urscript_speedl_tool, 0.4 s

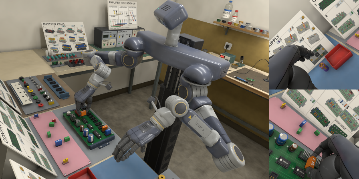R -180 644 868, 0 100 0, -74 0 -67, 12, tips 15 28 124, 16 66 125, 7 44 66, -9 41 58, -21 40 53. L 60 550 531, -17 98 -9, 86 20 48, 96, tips 15 12 123, 21 -106 124, 4 -106 125, -13 -107 122, -28 -104 102. Base. Camera 741, 7 48 87, 99 -14 0

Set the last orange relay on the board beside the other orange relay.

speedl(in_tool([0.175, -0.119, 0.055, -0.01, -0.01, 0.05]), a=5) # right
rq_move(255) # right
set_thumb([0.000, 0.000, 0.000]) # right
set_index([0.000, 0.000, 0.000]) # right
set_middle([0.000, 0.003, -0.006]) # right
set_ring([-0.001, 0.002, -0.004]) # right
set_little([0.000, 0.001, -0.003]) # right
speedl(in_tool([-0.001, 0.000, 0.000, 0.00, 0.00, 0.00]), a=5) # left
rq_move(0) # left
set_thumb([0.000, 0.000, 0.000]) # left
set_index([0.000, 0.000, 0.000]) # left
set_middle([0.000, 0.000, 0.000]) # left
set_ring([0.000, 0.000, 0.000]) # left
set_little([0.000, 0.000, 0.000]) # left
set_base([0.000, 0.000, 0.000])
